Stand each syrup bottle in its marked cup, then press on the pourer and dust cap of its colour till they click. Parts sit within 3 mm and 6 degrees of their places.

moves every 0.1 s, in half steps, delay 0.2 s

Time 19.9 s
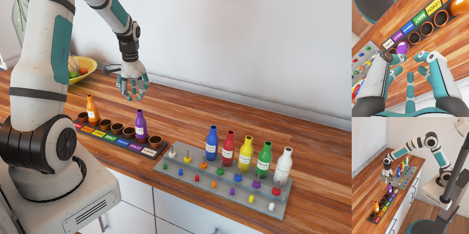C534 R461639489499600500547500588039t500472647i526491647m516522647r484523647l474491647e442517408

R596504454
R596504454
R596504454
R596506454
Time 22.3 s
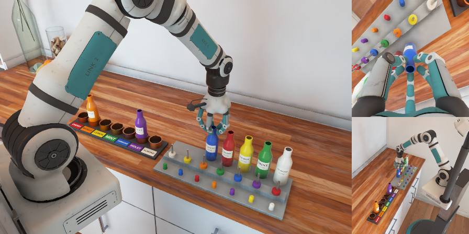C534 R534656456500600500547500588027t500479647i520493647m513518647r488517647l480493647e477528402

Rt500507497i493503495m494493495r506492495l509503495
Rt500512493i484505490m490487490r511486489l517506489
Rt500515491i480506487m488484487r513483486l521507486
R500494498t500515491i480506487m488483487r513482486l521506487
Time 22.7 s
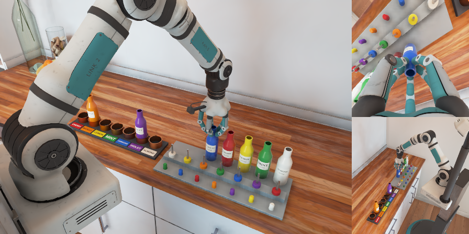C534 R534658455500600500547500588021t500482647i517495646m511515646r489515646l483494646e478528403

R498474498i480506487m487483487l521506487
R494450501t500510494i485505491m490489492r509487491l515504491
R477432505i486504492m491490493r509488492l514503492
R458422514t500511494i485505491m490489492r510487491l516504491
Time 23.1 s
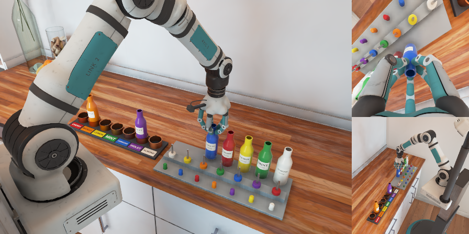C534 R534655456500600500547500588019t500483646i516495645m511514645r490514645l484495645e477527402

R437428523t500513493i483505489m489487490r512486489l518505489
R419442530t500514492i481506488m488485489r513484488l520506488
R410452533t500515491i480506487m487484488r514483487l521506487
R410454535
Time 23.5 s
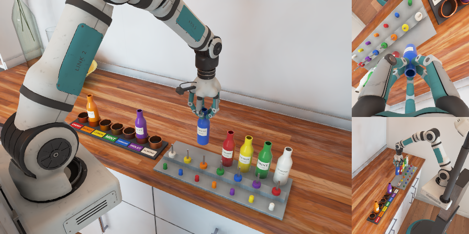C534 R523640460500600500547500588019t500482646i516495645m511514645r489514646l484495646e468519398

R410454533
R410454533
R412454533
R412456533
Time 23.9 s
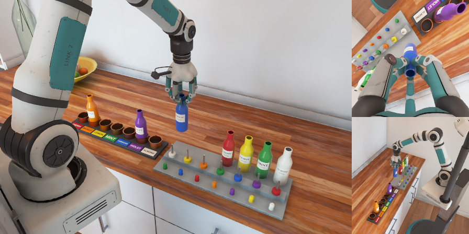C534 R503630469500600500547500588019t500483645i516495645m511514645r490514646l484495645e456514396

R410456533
R410456533
R410456533
R408462534
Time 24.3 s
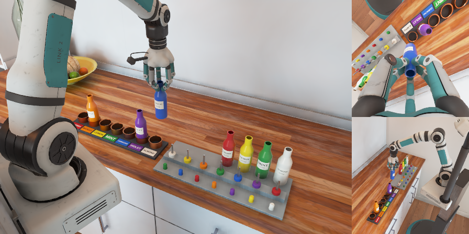C534 R483620477500600500547500588019t500483645i516495645m511514645r490514646l484495645e448511394

R408472536
R412486533
R425510527
R442536520
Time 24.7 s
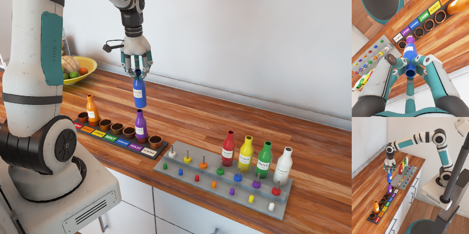C534 R463614485500600500547500588019t500483645i516495645m511514645r490514646l484495645e441510394

R464568513
R477590505
R484600502
R488598502
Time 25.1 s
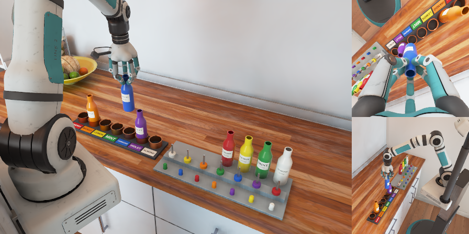C534 R452625490500600500547500588019t500483645i516495645m511514645r490514646l484495645e438512401

R492582499
R495560497
R497532496
hold
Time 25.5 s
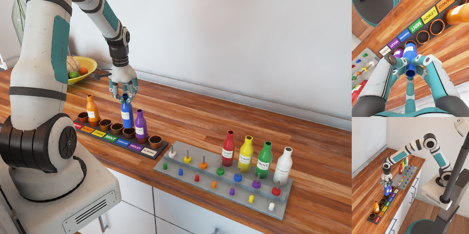C534 R449645491500600500547500588019t500483645i516495645m511514645r490514646l484495645e439519411

Ri480505488r515483486l521505487
hold
R502498498
R502512498
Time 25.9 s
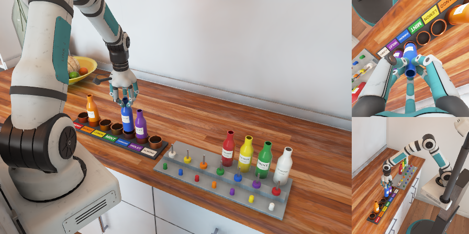C534 R449648491500600500547500588019t500483645i516495645m511514645r490514646l484495645e439520413

R502530498
R500538498
R500536498t500512493i483504490m489488491r512486489l517504490
R500522498t500505498i493502497m496495497r505494497l507502497
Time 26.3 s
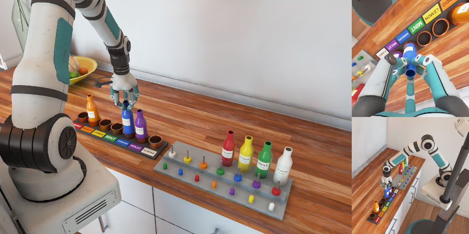C534 R449653491500600500547500588019t500483645i516494645m511514645r490514646l484495645e439522415

R502508498t500499500i501500500m501500500r500501500l499500500
hold
Rt500499499m500501499r500501499
Ri500500499m500501499r500500499l500500499
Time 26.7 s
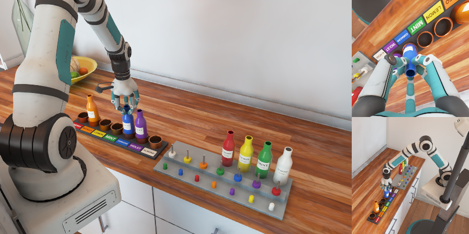C534 R449657492500600500547500588022t500481646i518494646m512515646r489515646l482495646e439524418

Rt500498500i502499500m501502500r498502500l498499500
R499498496t500493500i507498500m504506500r495506500l493497500
R499496496t500492501i509497501m503506501r495506501l491497501
R499476496t500495501i506498501l494498501
R499452496t500498501
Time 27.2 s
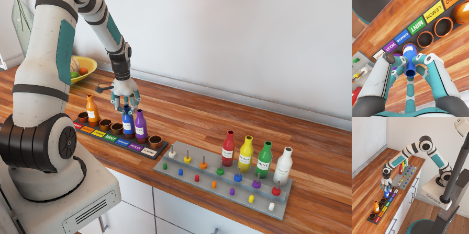C534 R449658492500600500547500588027t500478646i520493645m514517645r487518646l480494646e440524418

R503428495
R511412492
R530422484
R549446475
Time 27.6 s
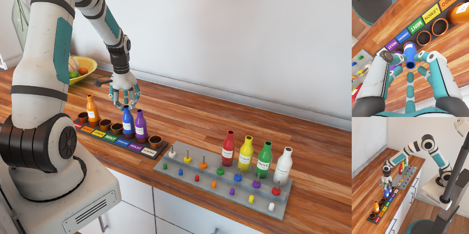C534 R450648491500600500547500588038t500473647i526491646m516521646r484522646l474492647e439520413

R572474467
R589494461
R599504455
R599506455
